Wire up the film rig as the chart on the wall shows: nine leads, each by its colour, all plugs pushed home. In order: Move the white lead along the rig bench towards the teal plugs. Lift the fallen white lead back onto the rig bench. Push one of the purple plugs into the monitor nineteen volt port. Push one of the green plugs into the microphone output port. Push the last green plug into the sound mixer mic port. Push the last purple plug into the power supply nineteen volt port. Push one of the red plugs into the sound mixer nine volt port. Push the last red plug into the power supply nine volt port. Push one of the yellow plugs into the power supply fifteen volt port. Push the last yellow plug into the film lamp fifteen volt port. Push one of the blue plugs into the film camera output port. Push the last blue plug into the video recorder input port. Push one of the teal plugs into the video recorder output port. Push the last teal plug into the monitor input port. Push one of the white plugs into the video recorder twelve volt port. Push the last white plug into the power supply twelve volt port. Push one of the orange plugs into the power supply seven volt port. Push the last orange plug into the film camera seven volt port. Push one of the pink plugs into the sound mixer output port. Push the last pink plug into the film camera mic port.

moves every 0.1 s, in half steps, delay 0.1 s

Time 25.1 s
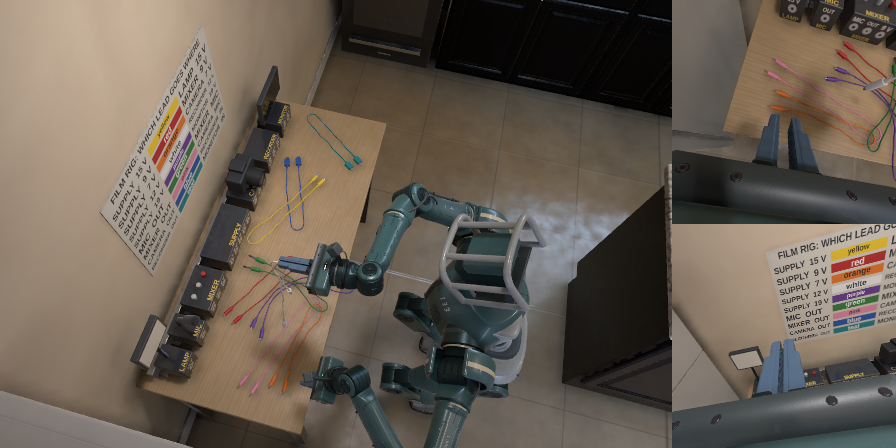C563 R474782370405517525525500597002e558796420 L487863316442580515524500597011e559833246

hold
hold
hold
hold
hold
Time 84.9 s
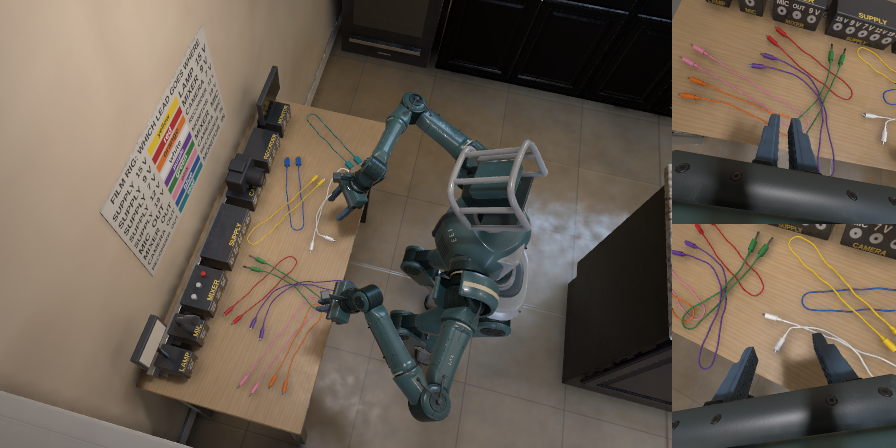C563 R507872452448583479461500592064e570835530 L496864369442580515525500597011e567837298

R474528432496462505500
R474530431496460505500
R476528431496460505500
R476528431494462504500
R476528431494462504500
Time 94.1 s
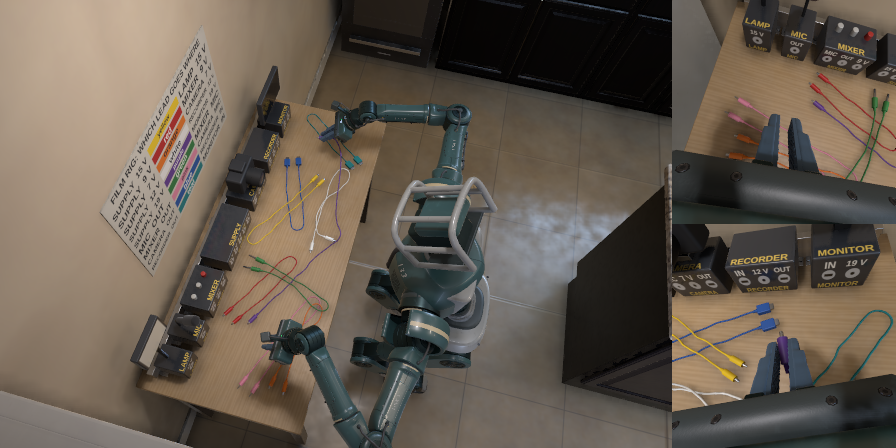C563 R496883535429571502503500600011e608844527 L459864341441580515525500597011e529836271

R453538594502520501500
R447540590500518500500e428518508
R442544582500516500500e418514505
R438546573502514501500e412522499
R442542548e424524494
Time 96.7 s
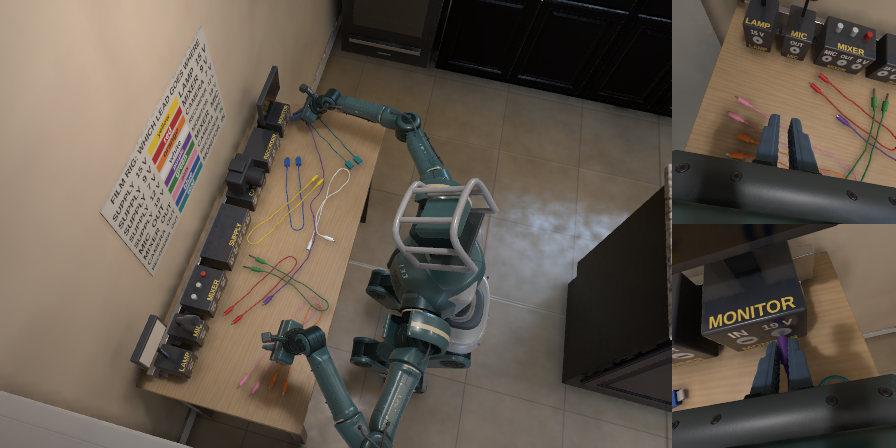C563 R467901572433572519527500596011e569853526 L459863341441579515525500597011e529837271

hold
hold
R477500505504504508500
R491502501503502505500
R506502496
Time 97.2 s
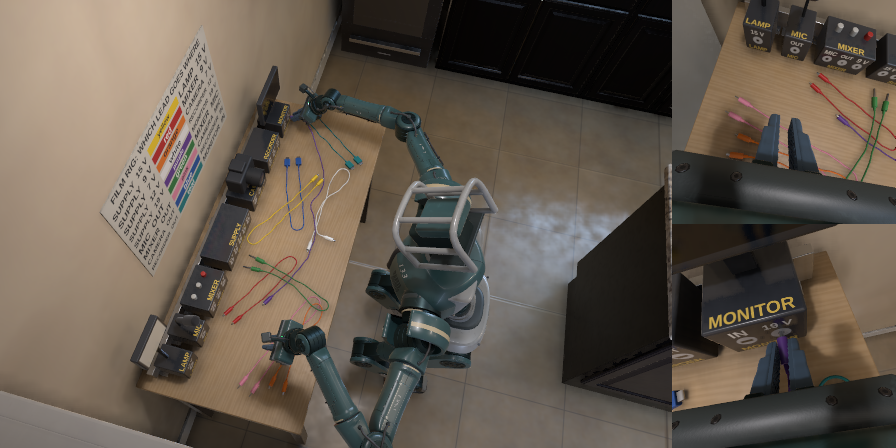C563 R467901572434572520528500596011e569853526 L459864341441579515525500597011e529837271

R519500494
R526502492
R523500495
R512500495
hold
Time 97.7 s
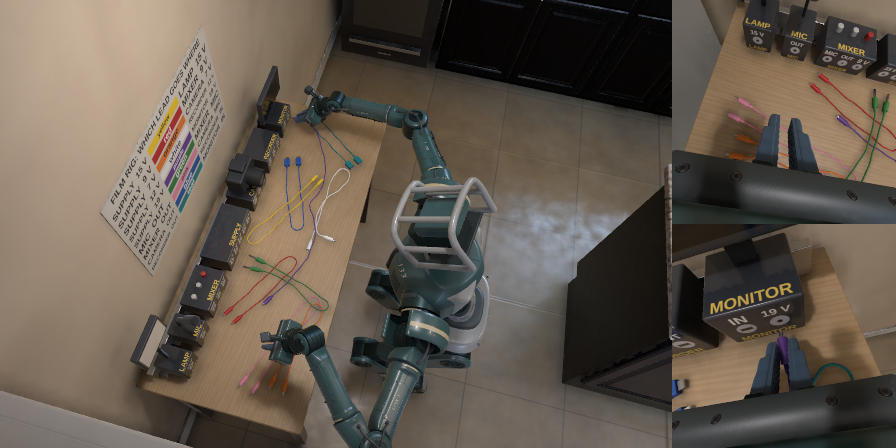C563 R472901570432571520528500596011e576852528 L459864341441580515525500597011e529837271

R502500501
hold
R497500501
R488504505500502500500
R479506508
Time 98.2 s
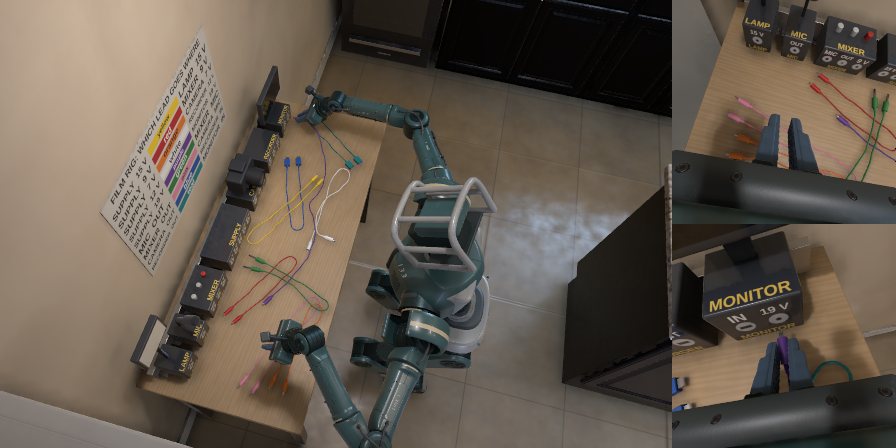C563 R472901571432571520528500596011e577852528 L459864341441580515525500597011e529837271

R477506507
R482502505
R484500503
R484498503
R488498505
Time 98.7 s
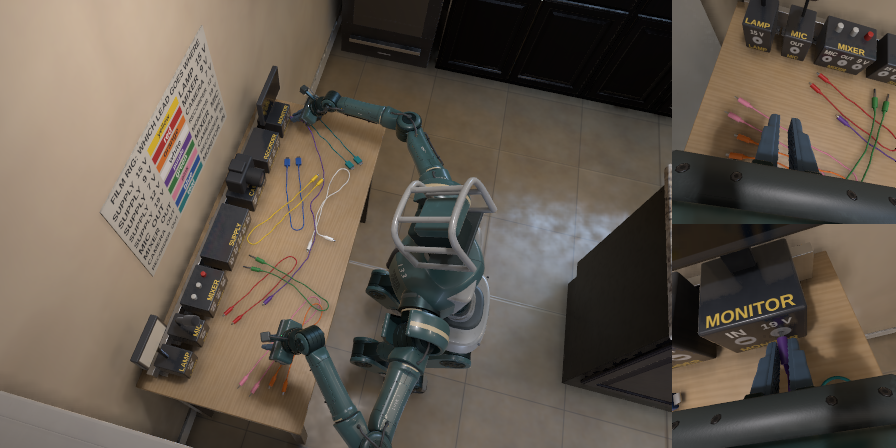C563 R467902572432571520529500596011e570853526 L459864341441580515525500597011e529837271

hold
hold
R491498503501502504500
R485498506
R481498506503500505500
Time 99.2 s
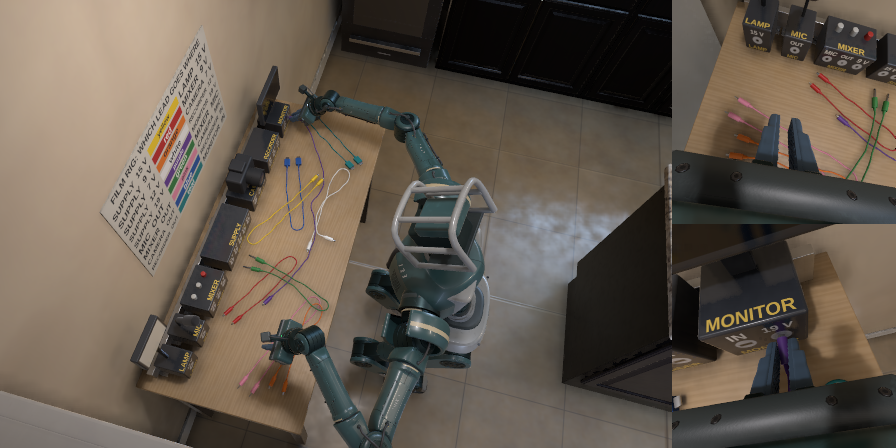C563 R466902572433571520529500596011e569854526 L459864341441580515525500597011e529837271

R481498506503500505500
R483498507
hold
hold
R488498505
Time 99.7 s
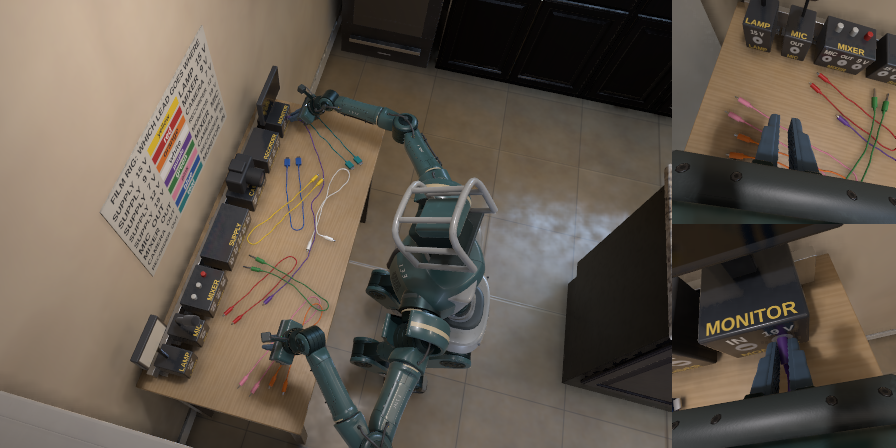C563 R465902572432571519528500596011e567854525 L459864341441579515525500597011e529837271

R491498503503502503500
R496500501501502503500
R500500500
R501500498499502502500
hold
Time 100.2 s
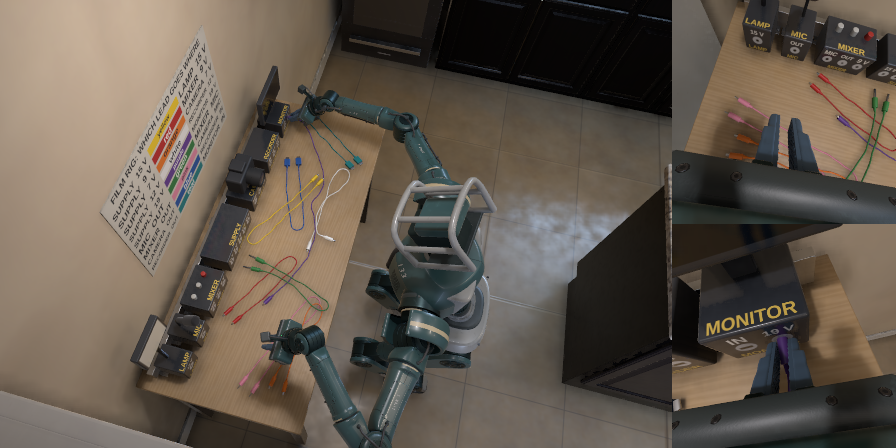C563 R465902572432571520529500596011e568854526 L459864341441580515525500597011e529837271

R500500500
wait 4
R502500501
hold
R504500501
hold
hold
R504500501501500498514
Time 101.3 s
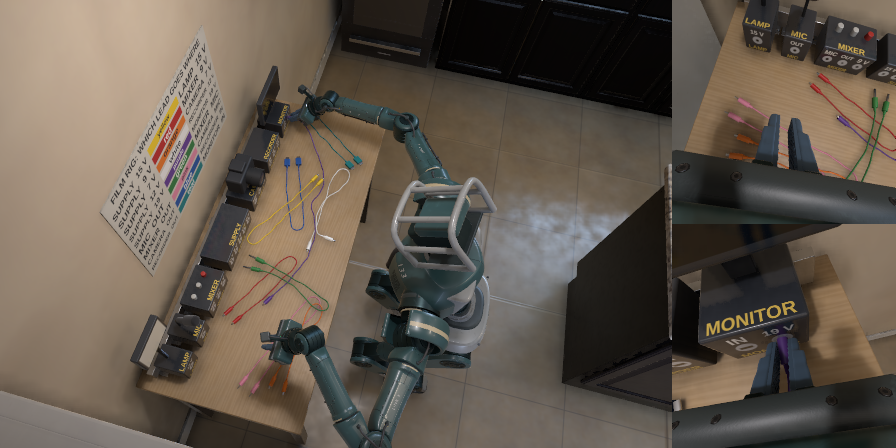C563 R465902572432570520529501596011e568854526 L459864341441580515525500597011e529837271

R506496500 L501502504500500500540
R519480494 L499510523502500501540
R532464485 L495520547501500503540
R547450471 L492528571501500504540
R555444455499500497500 L489536585501500504533
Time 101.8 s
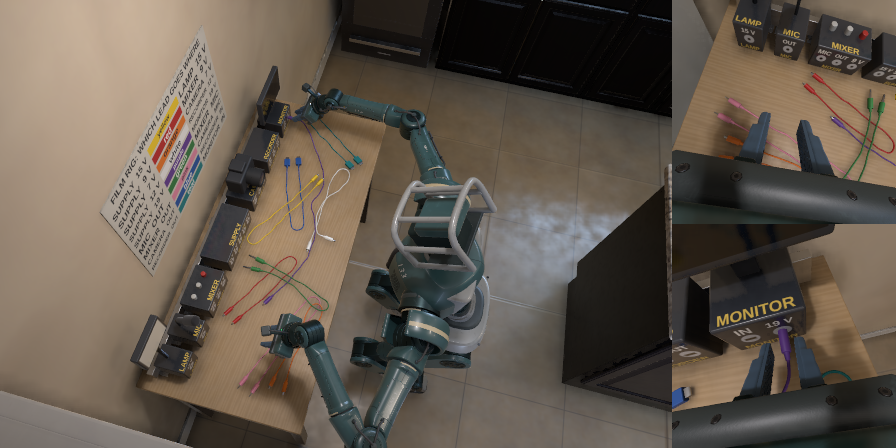C563 R469898571432571521529500596025e574852527 L458866346441579515525500597032e526835272

R550446436499498497500 L489540593501500504500e426464558
R544452422499498497500 L490540594503500505500e428464567
R537458413497498495500 L490538594503500505500e427476575
R532462409497498495487 L490538594503500505500e429488582
R530464409498498493500 L488538595503500505500e432496585
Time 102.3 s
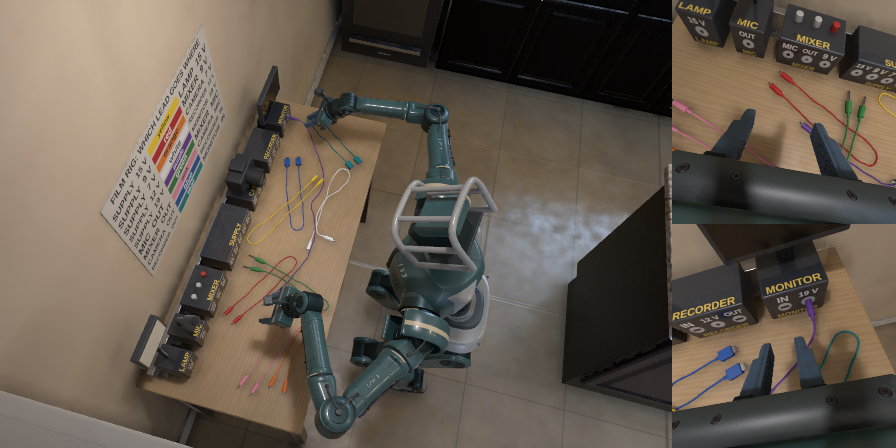C563 R483884552434573520528500596025e592846529 L455877372437576516524500597065e507827288

R530464407498498493500 L489540593501500504500e439500591
R530462407497498495500 L490538594501500504500e445502598
R530466407497498495500 L490540594502500507500
R528464406497496495500 L490538594
R528464406498496493500 L489538591503502505500
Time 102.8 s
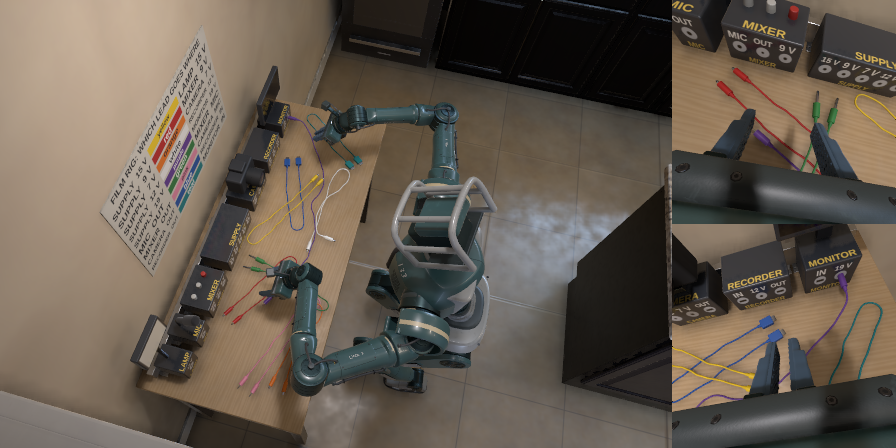C563 R491874527438576518527500596012e598844529 L452888397433573516524500597065e491827313

R530464409498498493500 L490532581e478516581
R530464409497498495500 L493528565501500504500
R528468414497498495500 L496516537
R524472428497498495500 L498506512
R512484458
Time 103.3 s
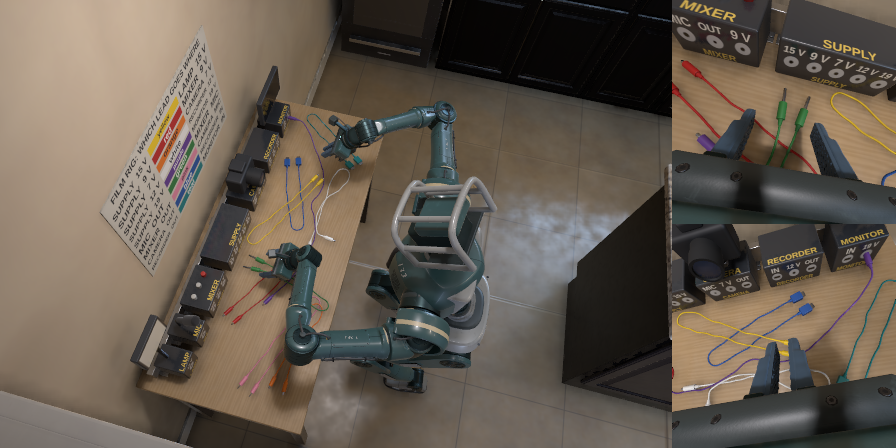C563 R498866506441579516526500597012e596843529 L450895414431571517524500597065e485832333

R503494484
hold
hold
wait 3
R498500499
hold
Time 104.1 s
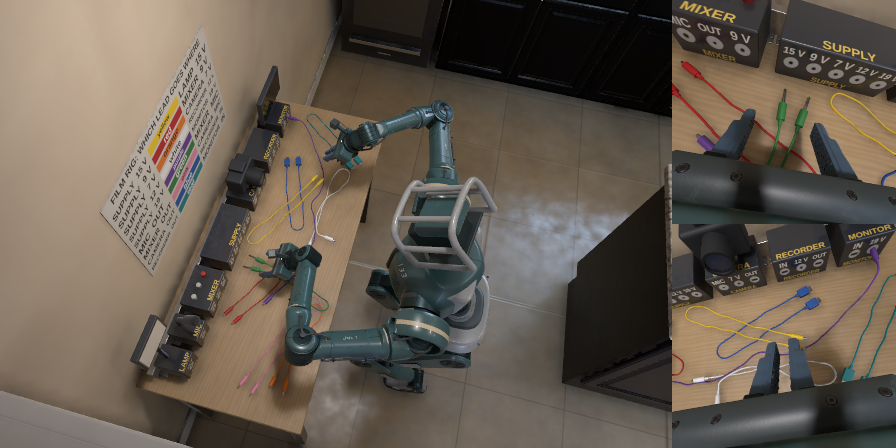C563 R500864501442580515525500597012e594842529 L450895414431571517525500597065e485832333

hold
hold
L489516503500500500463
L475532506
L465546510
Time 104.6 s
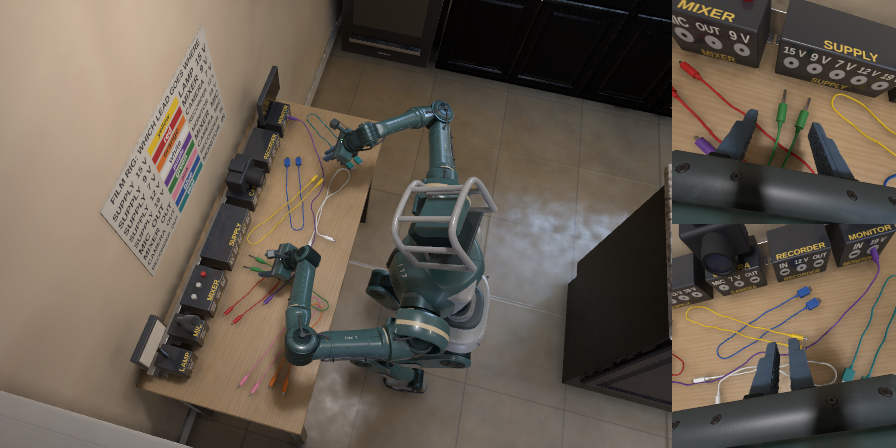C563 R500864501442580515525500597012e593842529 L449895414431571517524500597060e485833333

L465550510
L470552507
L477546505
L486534504
L493524502e499508508
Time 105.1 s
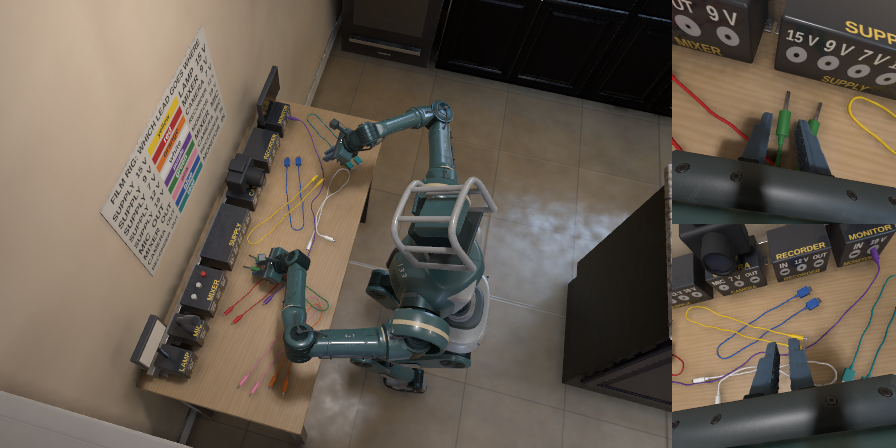C563 R500864501442580515525500597012e593842529 L442908416432571517524500597028e484841337

L497514501
hold
hold
L498502499501500498472
L497500501
hold
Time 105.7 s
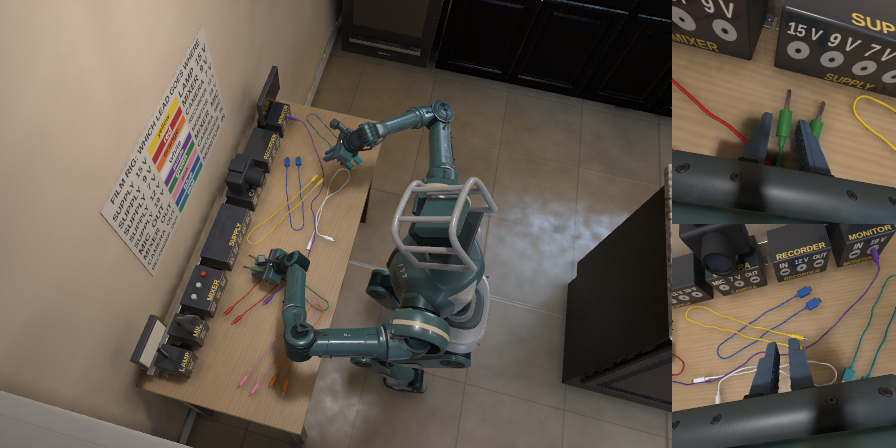C563 R500864501442580515525500597012e593842529 L441911416431571517524500597026e484842338

L499494502
L501472498
L500444494
R500500500 L499420483
L497410465e511446453
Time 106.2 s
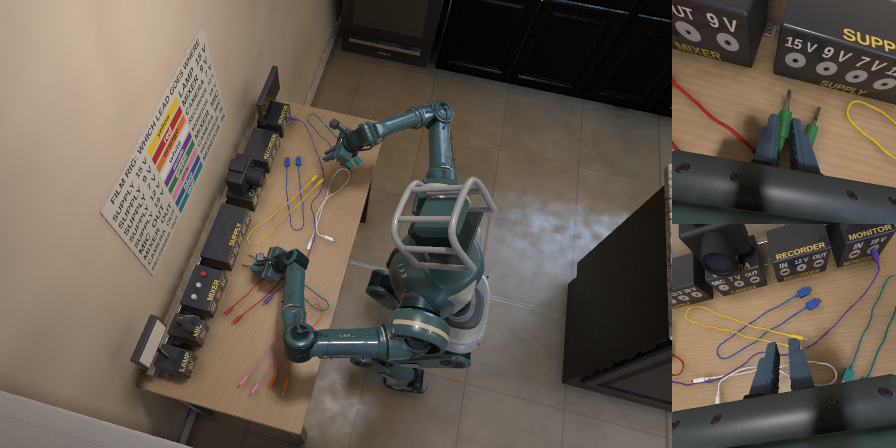C563 R500864501442580515525500597012e593842529 L440905416432571517525500597013e484839336

L495418439e517446434
L491436417
L490456402
L489470398
L488484395e540500402
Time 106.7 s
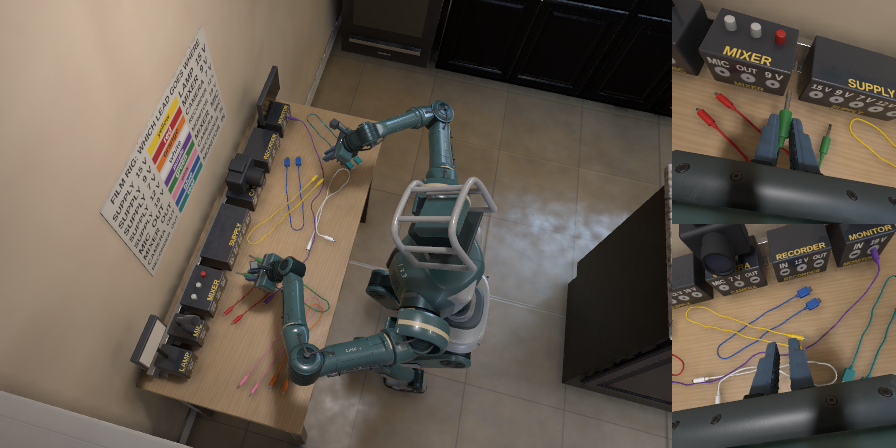C563 R500864501442580515525500597012e593842529 L439886398432571517524500597013e489828317

L487496393e547502406
L487508393e550516411
L488520395500500500500e552526418
L487532397e554526425
L485544403e549530440
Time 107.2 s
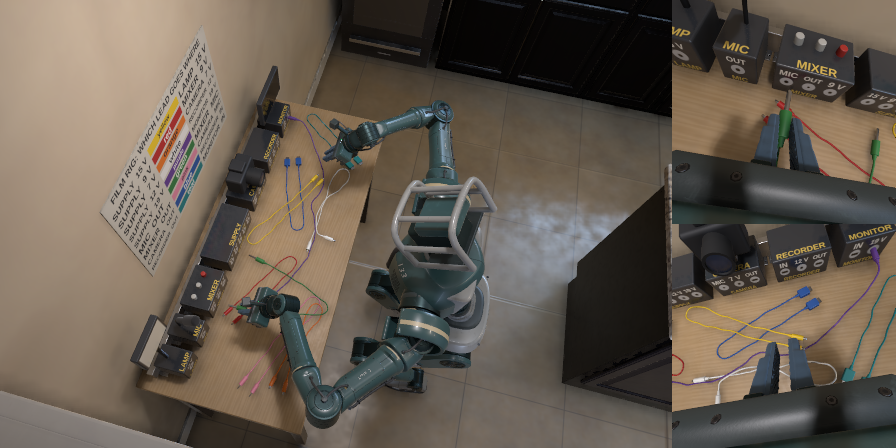C563 R500864501442580515525500597012e593842529 L436886370432571518525500597013e502831293

L471554421e535526459
L456562441
L450554471
L456540494
L473520504
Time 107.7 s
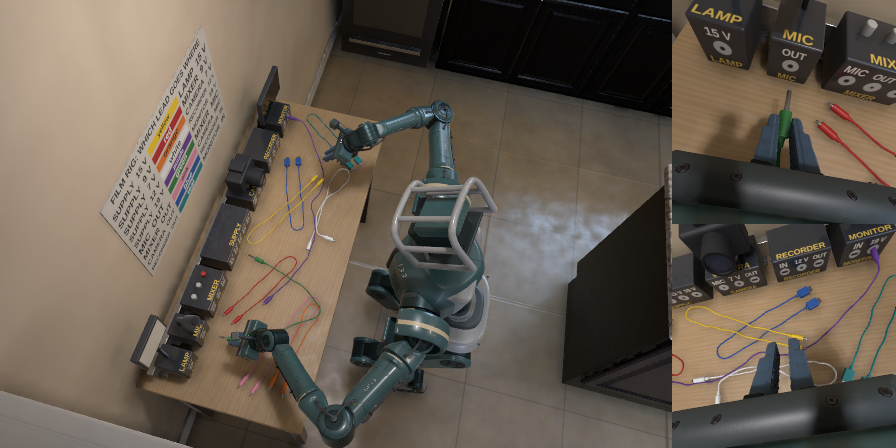C563 R500864501442580515525500597012e593842529 L428900352432571518525500597013e508838285

hold
hold
hold
L500500500
L496500501
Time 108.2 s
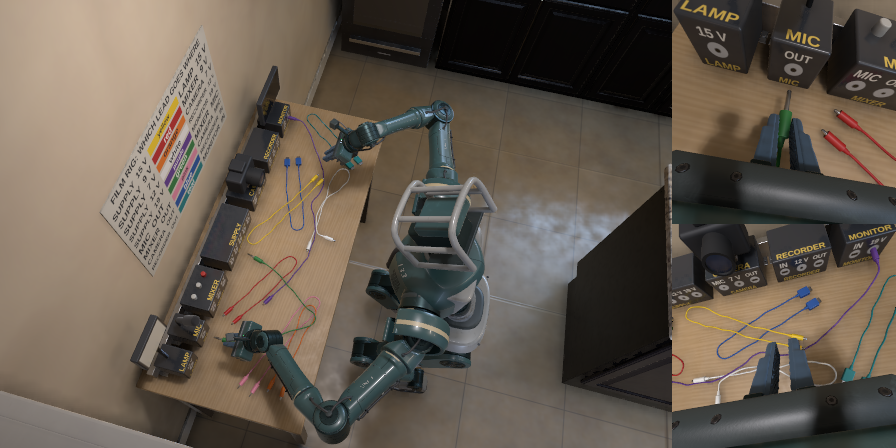C563 R500864501442580515525500597012e593842529 L424903352432571518525500597013e506839287

L484500505
L472500508
L468502508
L470502507
L479500506
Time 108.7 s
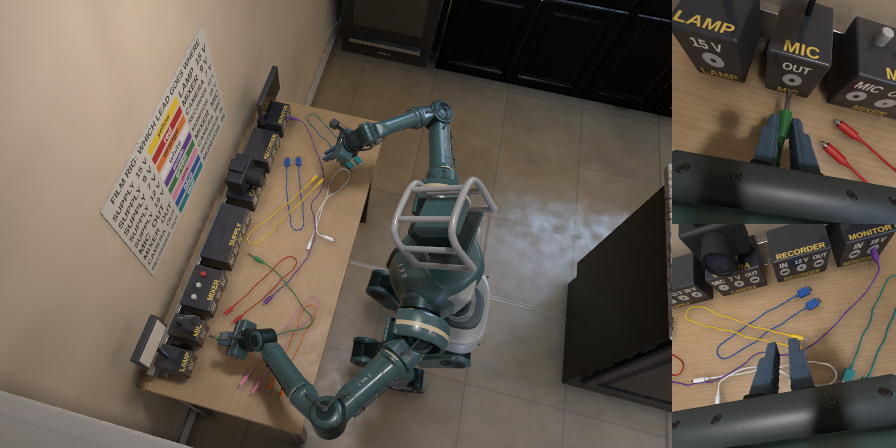C563 R500864501442580515525500597012e593842529 L419903354432571518525500597013e503839290

L486498504e492494510
L487500502e492494510
L486500504e492496510
L486500504e492498510
L489500503
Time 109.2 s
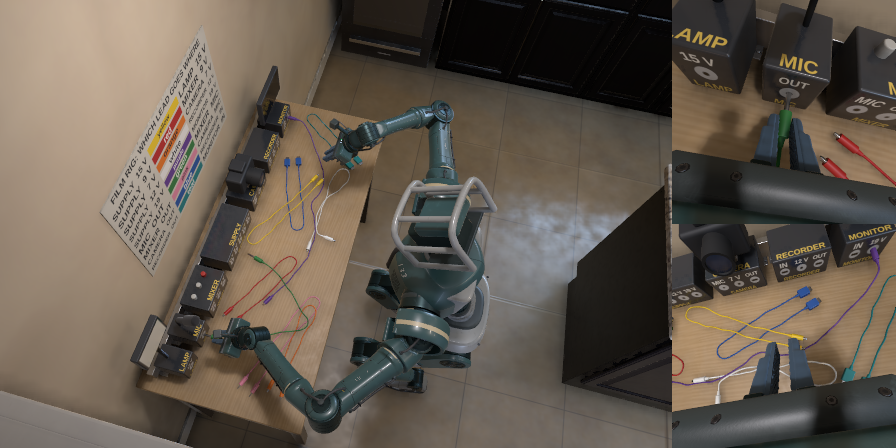C563 R500864501442580515525500597012e593842529 L415903355432571518525500597013e500838293

hold
hold
L491500501
L484500503
L480500504499500502500
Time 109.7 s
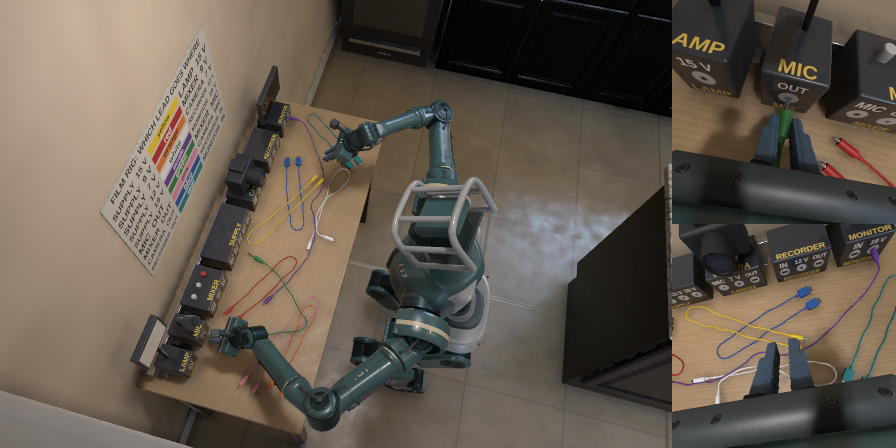C563 R500864501442580515525500597012e593842529 L413903355432571518525500597013e499838295

L480500504
L479500506501500503500
L473500506
L470500507501500504500
L472498508500500506500
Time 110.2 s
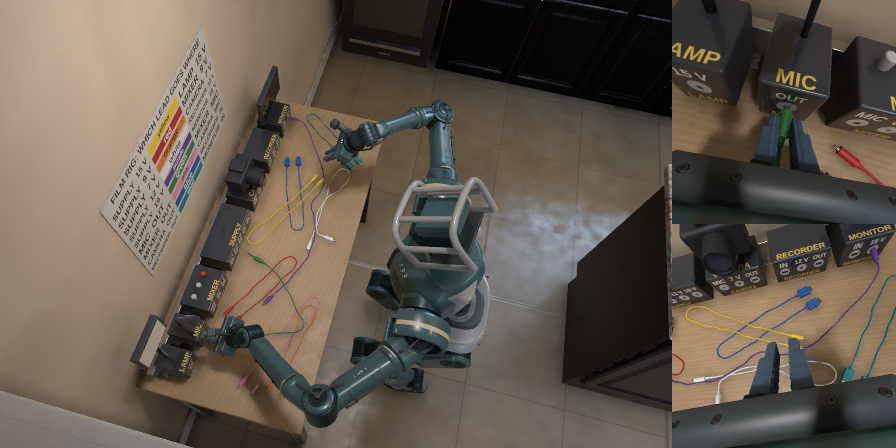C563 R500863501441580515525500597012e593842529 L411903356432571518525500597013e498838297

L477498505
hold
hold
L484498503
L491498501501500503500
L496498501
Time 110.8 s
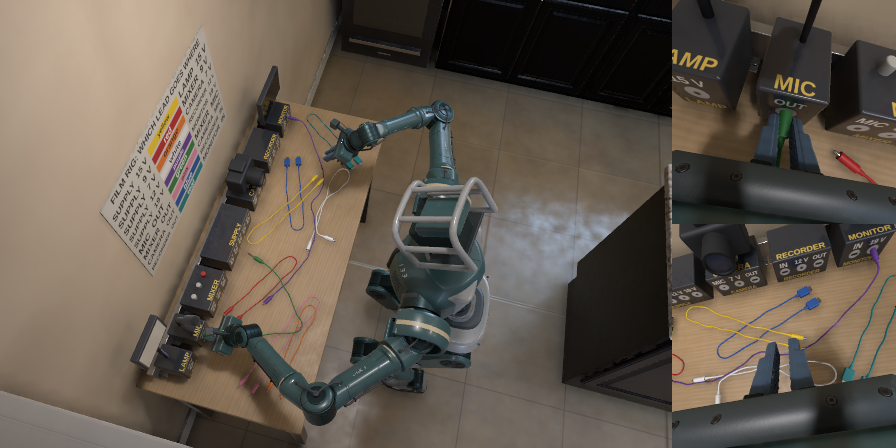C563 R500864501441580515525500597012e593842529 L409903356432571518525500597013e497838298

L503498499500500500500
hold
hold
hold
L503500499500500500513
hold
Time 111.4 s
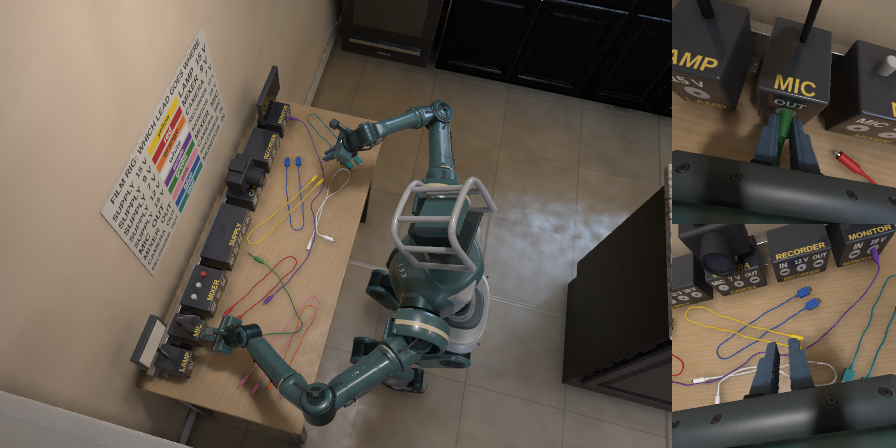C563 R500864501442580515525500597012e593842529 L409903356432571518525500597013e497838297

hold
hold
L511490499
L529472495
L549456503500502500500e524476472
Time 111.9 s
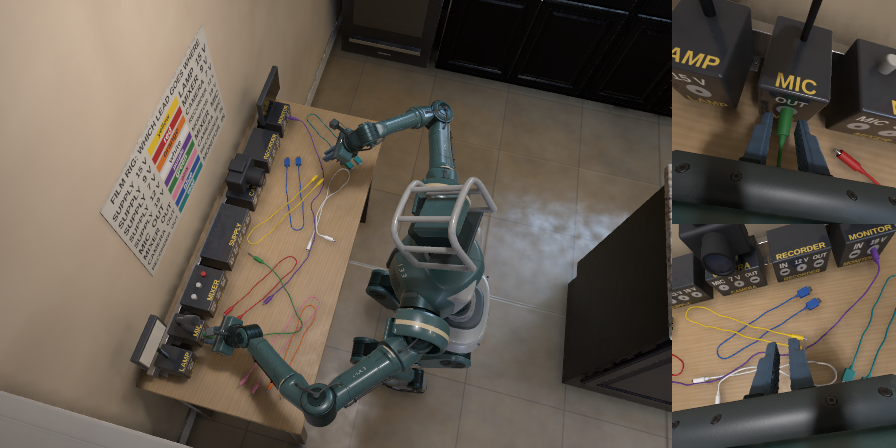C563 R500864501442580515525500597012e593842529 L410903356432571518525500597026e498838296

L566452524500506500500
L569462552500508500500
L564480575500510500500
L554494591500512500539e477490532
L550504598500514500500e468492546
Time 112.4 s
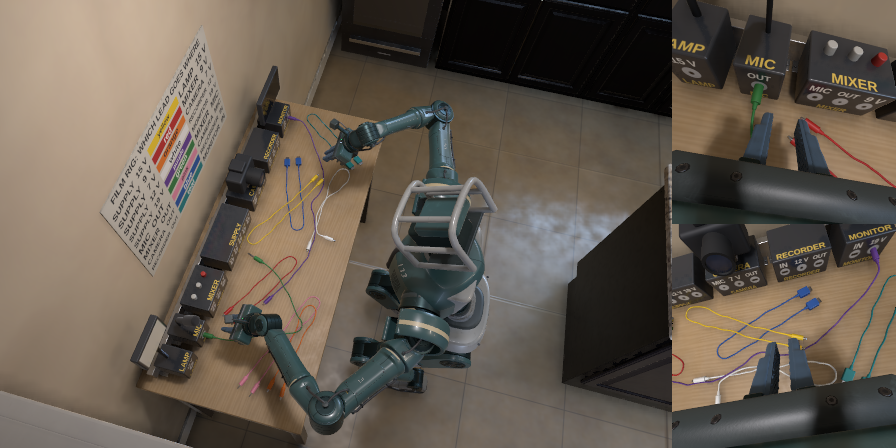C563 R500864501442580515525500597012e593842529 L424893363432571521529500596026e502834293

L547504600500514500500e466494554
L549506600501514498500e467496557
L548504598500514500500e468496559
L548506598500514500500e469500563
L548504598500514500500e471498570
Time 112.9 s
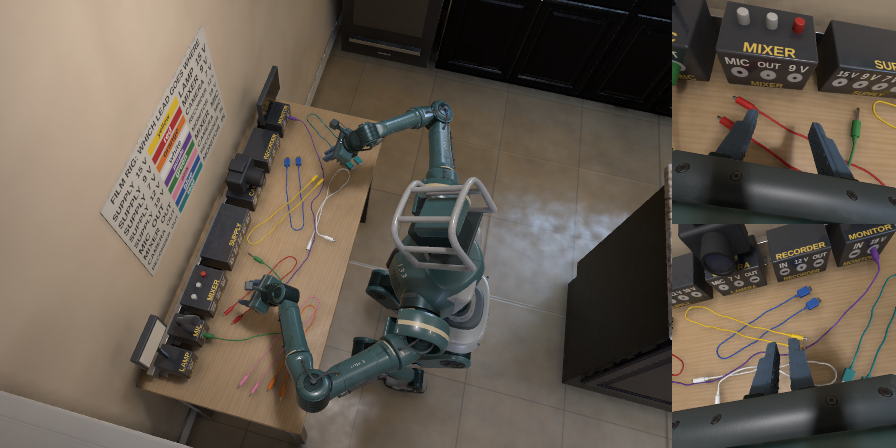C563 R500864501442580515525500597012e593842529 L438893392436571529542500591064e493832306

L546504599500512500500e473498577
L544504592500512500500e478498575
L539504580500512500500
L528502555
L513502525
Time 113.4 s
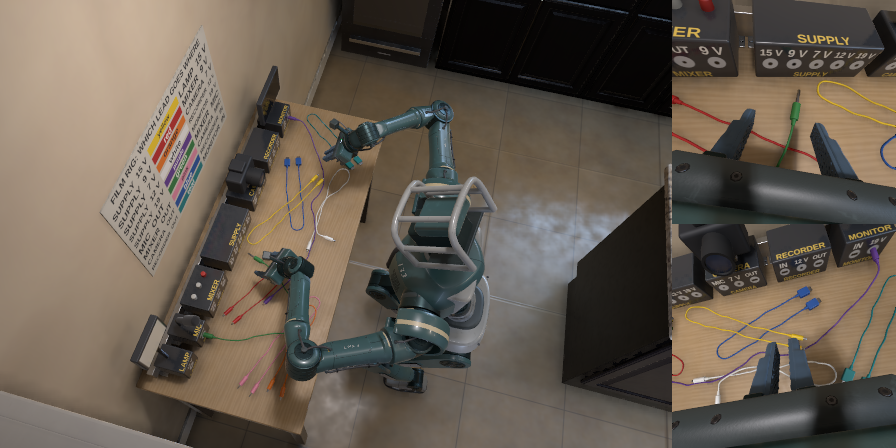C563 R500864501442580515525500597012e593842529 L450894416439571536552500586065e487832325

hold
hold
L500500500500502500500
L500500500
hold
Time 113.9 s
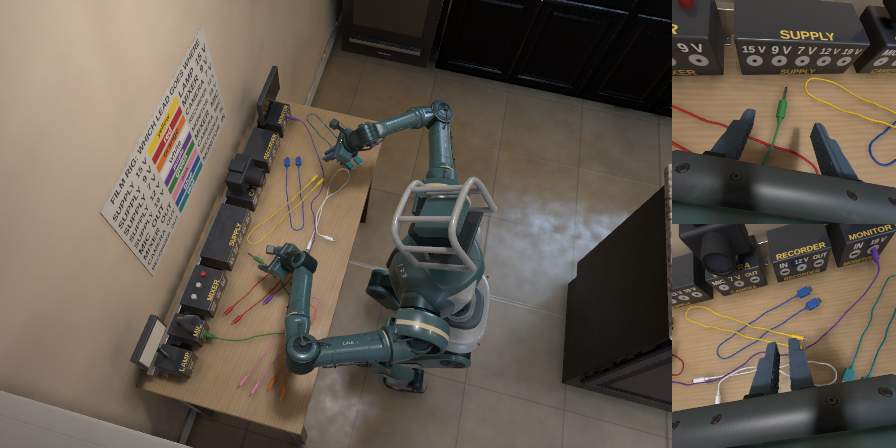C563 R500864501442580515525500597012e593842529 L452895420440571537553500585065e486832328

L493508502501500498464
L482522511
L473538519
L465548522
L469550519
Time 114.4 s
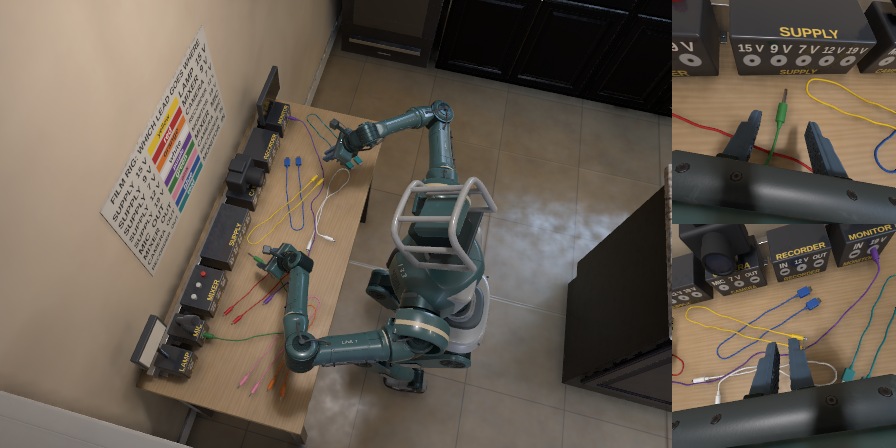C563 R500864501442580515525500597012e593842529 L448899421441571538553500585047e485835330

L474548515e496524526
L482540511
L489530507499502502500
L497520503
hold
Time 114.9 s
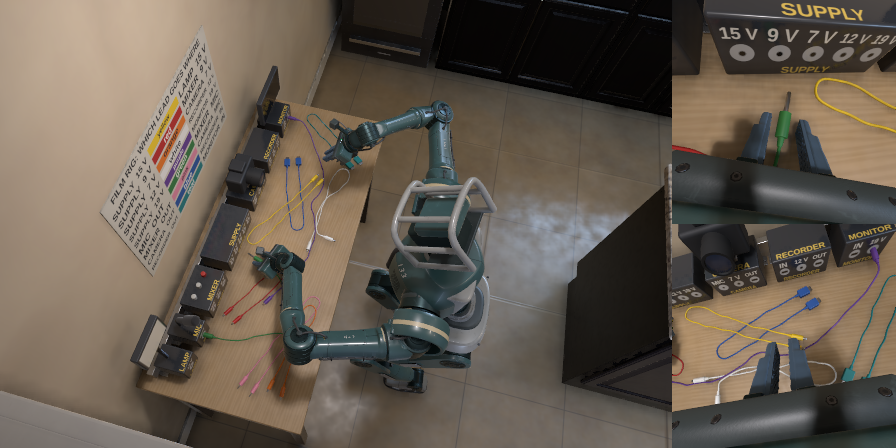C563 R500864501442580515525500597012e593842529 L442910425440571538553500585029e484842336

L500504500
hold
hold
L499502502
L497500501501500498471
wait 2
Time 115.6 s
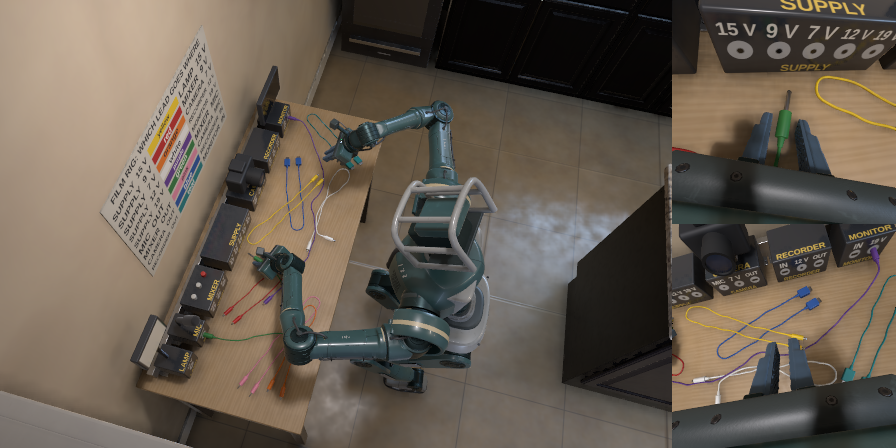C563 R500864501442580515525500597012e593842529 L442911425440571538554500584028e484843336

hold
L500494500
L500474500
L501448498
L501424485500496500500e506450483
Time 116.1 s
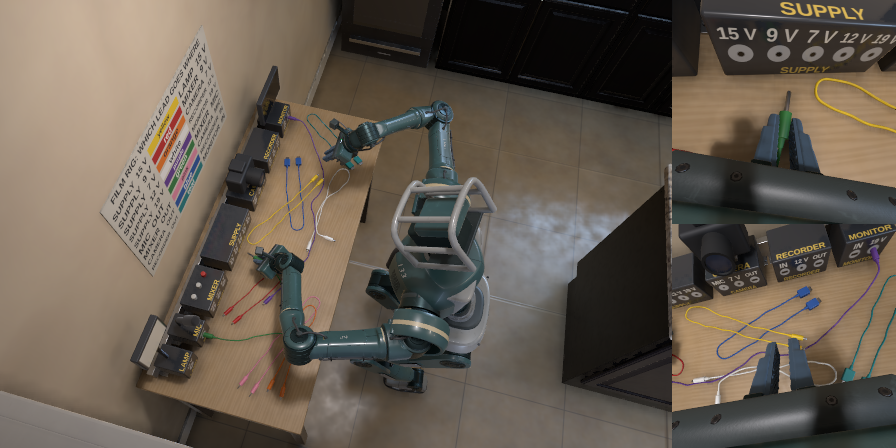C563 R500864501442580515525500597012e593842529 L442910425441571538554500584013e484841335

L500412468500494500500
L498424442500490500500
L495446418500486500500
L494468403500484500500e522476425
L494484397500484500500
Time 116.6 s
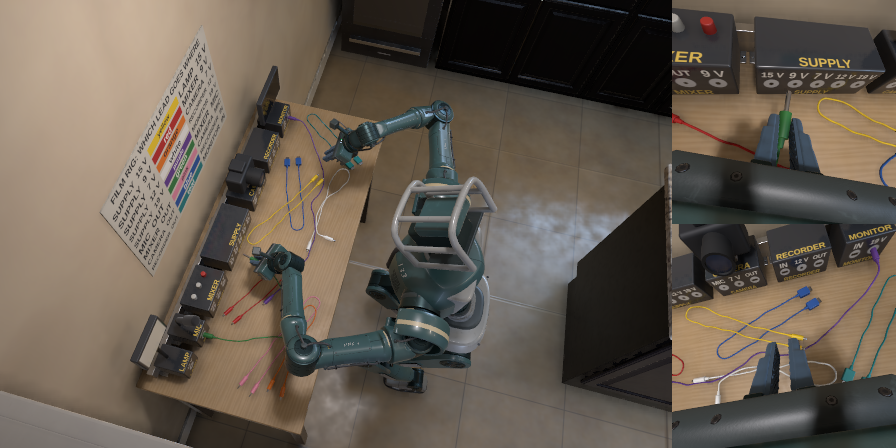C563 R500864501442580515525500597012e593842529 L441890414438571534548500588013e487830324

L494498395500482500500
L492508394500482500500
L492520396500482500500e534510429
L490532402498482499500
L475546420498486499500
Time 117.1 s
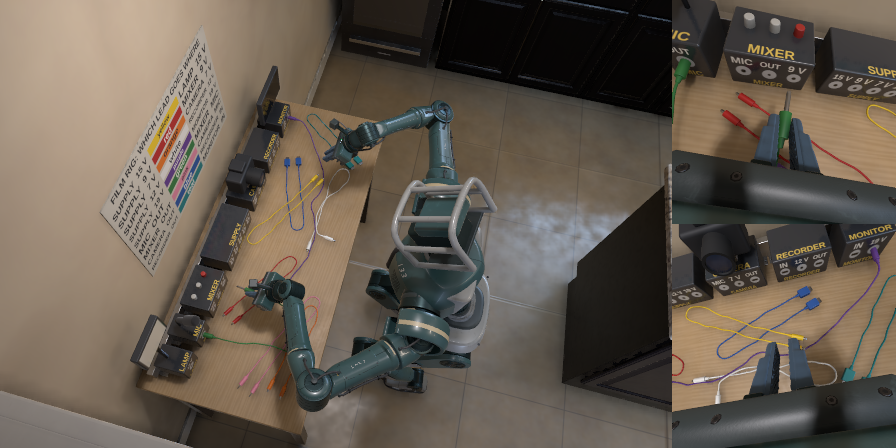C563 R500864501442580515525500597012e593842529 L440890386433570524534499594013e495831303

L457556444500488500500
L452550474
L459536497
L475518505
hold
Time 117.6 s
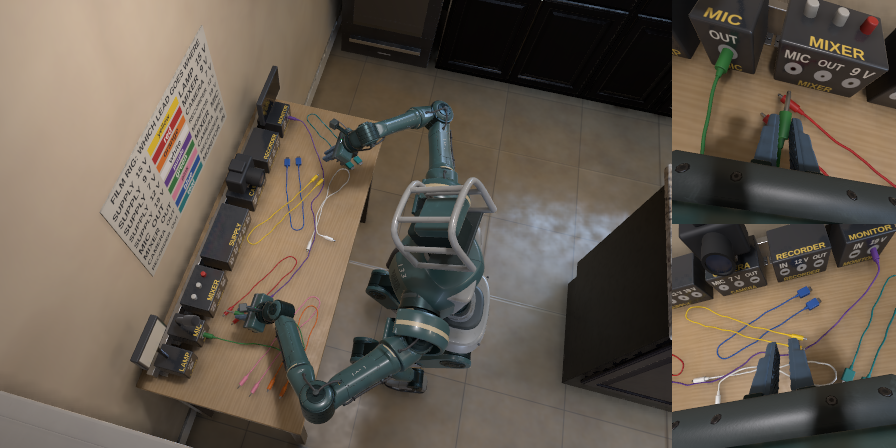C563 R500864501442580515525500597012e593842529 L431902374432571518525500597013e496837299

L500500500
hold
L497500501
L486500504
L477500507e490494518
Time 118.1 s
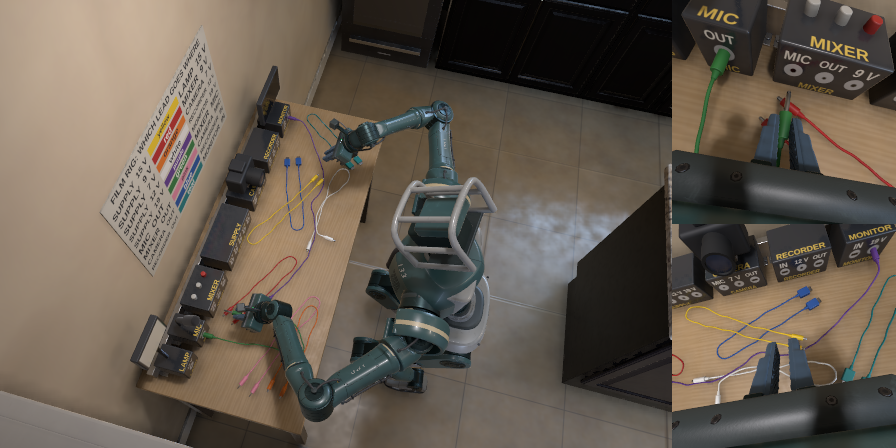C563 R500864501442580515525500597012e593842529 L430903374431571518525500597013e496838300

L472500510
L472498510
L477500507
L482500505
L487500502
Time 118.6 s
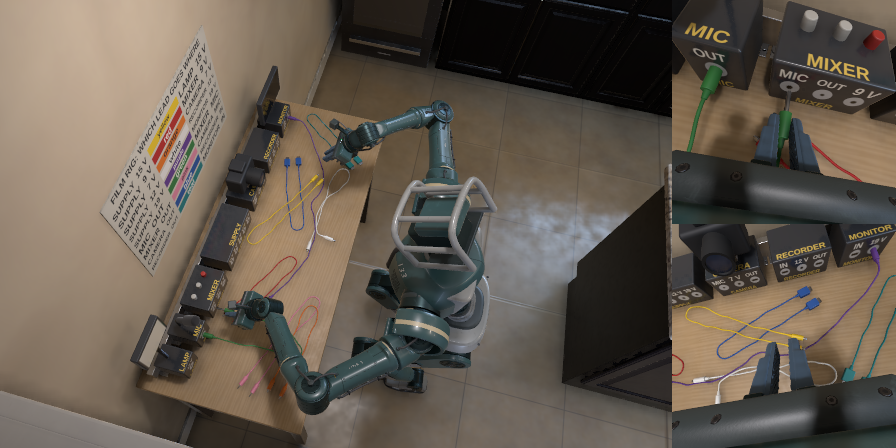C563 R500864501442580515525500597012e593842529 L423903376432571518526500597013e493837304

L489500503
L488500505
L488500505
L493500502
L497498501
